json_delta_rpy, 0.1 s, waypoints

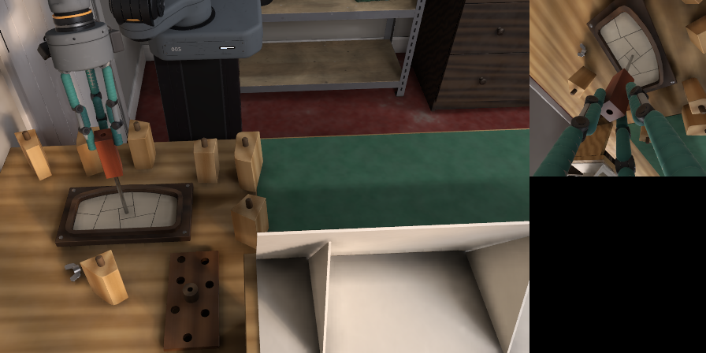R 605 -110 1070, 33 8 -94, -92 -20 -34, 37. Base. Camera 1332 154 1718, -69 3 -73, 4 100 -1

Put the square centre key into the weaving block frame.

{"arm": {"position": {"x": 0.0, "y": 0.0, "z": -21.0}, "rotation": {"roll": 0.1, "pitch": 0.0, "yaw": 0.0}, "grip": 0.00}, "base": {"forward": 0.0, "left": -0.4, "turn_left": 0.0}}
